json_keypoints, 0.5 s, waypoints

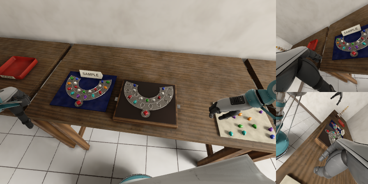R 300 -392 85, 2 1 -100, 41 91 2, 11, tips 15 29 125, 15 65 126, 7 44 74. L 412 302 200, 2 1 -100, -94 -34 -2, 96, tips 15 12 123, 21 -106 124, 4 -106 125. Base. Head -12 53. Camera 121 -16 595, 59 -13 -80, -21 -98 0
{"right": {"points": [297.8, -393.6, 204.6, 293.3, -405.7, 84.3, 306.0, -377.8, 85.0], "thumb": [14.7, 28.8, 124.5], "index": [15.1, 64.7, 125.6], "middle": [6.7, 44.1, 74.4]}, "left": {"points": [410.3, 301.2, 319.5, 357.8, 282.5, 198.4, 466.9, 321.8, 200.6], "thumb": [15.2, 12.0, 123.1], "index": [21.2, -105.7, 124.2], "middle": [4.1, -106.2, 125.3]}, "base": [0.0, 0.0, 0.000], "head": [-0.211, 0.925]}

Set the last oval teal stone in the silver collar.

{"right": {"points": [236.7, -462.2, 184.1, 234.7, -476.2, 63.9, 239.2, -445.7, 64.3], "thumb": [14.9, 29.1, 124.6], "index": [15.0, 64.9, 125.7], "middle": [6.7, 44.0, 74.4]}, "left": {"points": [410.4, 301.1, 319.4, 357.8, 282.5, 198.3, 466.9, 321.8, 200.5]}}
